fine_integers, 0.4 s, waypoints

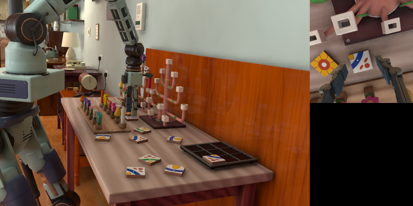R 334 384 47, 0 0 -100, 49 -87 0, 70. Camera 569 -1005 379, -9 98 -20, 99 10 6
33382,38436,4735,-30376,-7873,41,6983

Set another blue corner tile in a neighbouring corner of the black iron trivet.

33269,38484,2809,-30460,-7895,23,6985
